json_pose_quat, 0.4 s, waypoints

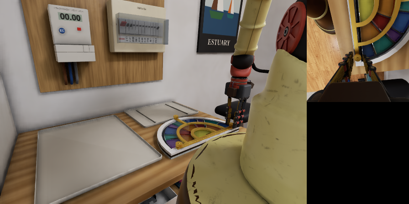R 210 -515 56, -1 0 -100, 91 -42 0, 32. Base. Camera 92 251 361, 57 -76 -30, -80 -60 0
{"arm": {"position": [0.210, -0.515, 0.056], "rotation": [0.001, -0.842, -0.539, 0.003], "gripper": 0.032}, "base": [0.000, 0.000, 0.000]}

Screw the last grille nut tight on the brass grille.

{"arm": {"position": [0.209, -0.515, 0.056], "rotation": [0.001, -0.680, -0.733, 0.003], "gripper": 0.000}}
